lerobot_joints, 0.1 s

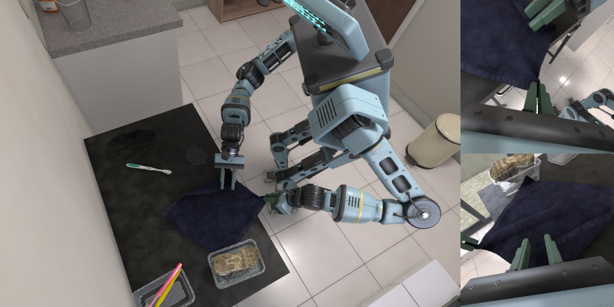R joints 80 -14 -77 68 -124 46 -13, 428 308 782, 7 75 -66, 100 -8 0, 30. L joints -38 45 34 142 -119 44 -20, 274 357 770, 53 -33 -78, -52 -85 1, 5. Torso joints 380. Camera 518 773 1796, -9 -51 -85, -100 5 7
{"right_j1.pos": 79.8, "right_j2.pos": -14.5, "right_j3.pos": -76.7, "right_j4.pos": 67.5, "right_j5.pos": -124.1, "right_j6.pos": 46.2, "right_j7.pos": -13.3, "right_grip.pos": 27, "left_j1.pos": -38.0, "left_j2.pos": 44.5, "left_j3.pos": 34.0, "left_j4.pos": 141.9, "left_j5.pos": -118.6, "left_j6.pos": 43.9, "left_j7.pos": -19.6, "left_grip.pos": 4, "t1.pos": 380.3}

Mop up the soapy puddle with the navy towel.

{"right_j1.pos": 79.3, "right_j2.pos": -14.2, "right_j3.pos": -77.1, "right_j4.pos": 67.9, "right_j5.pos": -124.6, "right_j6.pos": 45.9, "right_j7.pos": -13.0, "right_grip.pos": 27, "left_j1.pos": -38.0, "left_j2.pos": 44.6, "left_j3.pos": 34.0, "left_j4.pos": 141.9, "left_j5.pos": -118.5, "left_j6.pos": 43.9, "left_j7.pos": -19.6, "left_grip.pos": 5, "t1.pos": 380.3}
